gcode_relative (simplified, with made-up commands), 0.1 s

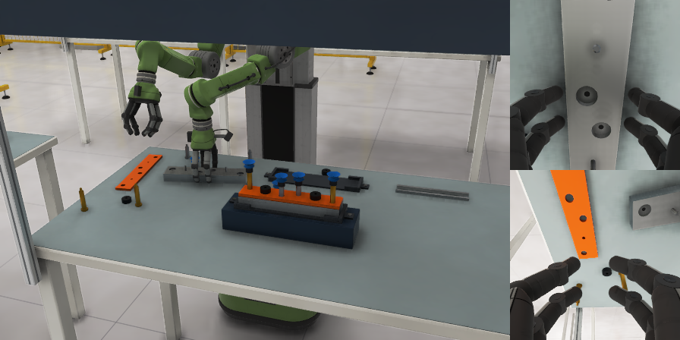R 544 -260 152, 42 0 -91, 0 100 0, 30, tips 18 -23 147, 18 23 147, -18 23 147, -18 -23 147. L 513 -64 22, 0 0 -100, 98 19 0, 68, tips 18 42 147, 18 -42 147, -18 -42 147, -18 42 147. Base. Camera 1881 585 726, -85 -30 -42, -32 95 -3

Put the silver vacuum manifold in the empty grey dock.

T1 G91 G1 X0.0 Y0.0 Z0.0 A0.0 B0.0 C0.0 S29.9
T2 G91 G1 X0.0 Y0.0 Z0.0 A0.0 B0.0 C0.0 S68.2
